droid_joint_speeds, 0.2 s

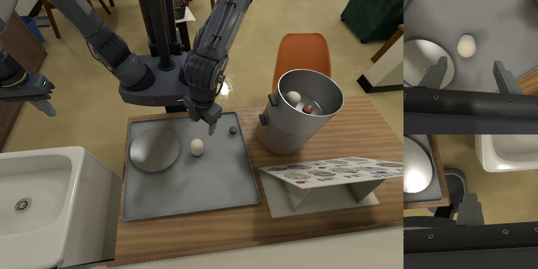R joints -40 7 -48 94 -15 79 -5, 399 -320 290, 0 0 -100, 0 -100 0, 0. L joints -11 24 9 98 -24 68 -16, 440 132 208, -1 0 -100, 74 67 0, 71. Torso joints 519. Base. Camera 784 89 735, -50 6 -86, 11 99 1

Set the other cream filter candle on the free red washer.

[0.00, 0.00, 0.00, 0.00, 0.00, 0.00, 0.00, 1.00, -0.12, 0.37, -0.13, 0.21, -0.16, -0.54, 0.61, 0.35, 0.000, 0.000, 0.000, 0.00]
